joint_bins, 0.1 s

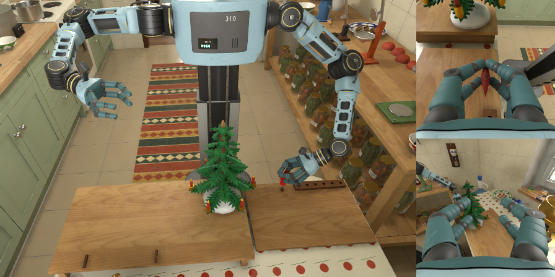R joints 103 106 -112 114 164 -55 -1, 420 -291 479, 42 89 -21, 91 -43 0, 50, tips 19 -33 131, 19 33 131, -19 33 131, -19 -33 131. L joints 19 58 -60 74 135 -55 -28, 376 238 106, 6 -82 -57, -100 -7 0, 0, tips 19 6 130, 19 -7 130, -19 -12 130, -19 13 130. Torso joints 851. Base. Camera 1088 -27 948, -74 -2 -67, 0 100 -2

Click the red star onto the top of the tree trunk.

128 128 128 128 128 128 128 114 128 128 128 128 128 128 128 128 128 128 128 128 132 137 127 146 125 134 141 0 128 128 128 128 128 128 128 128 128 128 128 128 128 128 128 128
